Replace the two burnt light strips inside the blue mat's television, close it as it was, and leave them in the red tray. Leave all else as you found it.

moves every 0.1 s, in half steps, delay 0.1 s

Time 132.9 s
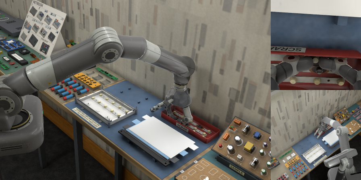C530 R552719566500600500432500574008t500483658i530625657m500515660r470625657e475608520

Rm500495500
Rt500501499m500499499r500499501
Rt500503499i500496503m500498499r500496503
Ri500493506r500493506
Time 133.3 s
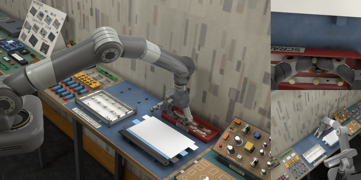C530 R552719567500600500432500574007t500482658i530625657m500512660r470625657e475608520

Rt500503499i500492506r500493506
R498500500i500492506m500497498r500492506
R498486500i500492506r500493505
R500474500i500492505
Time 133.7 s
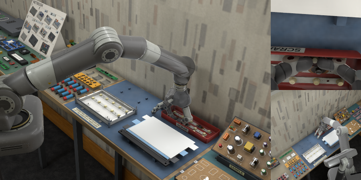C530 R552718567500600500432500574006t500482658i530614665m500512660r470614666e475608520

R500468500t500503499i500492505r500495504
R500476500r500494504
R500490500i500497502r500496502
Rr500500499
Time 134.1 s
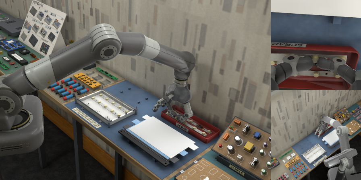C530 R552713567500600500432500574006t500483658i530607670m500513660r470608670e474606520

Rr500499500
Ri500499501r500498501
R500496500
R500492500
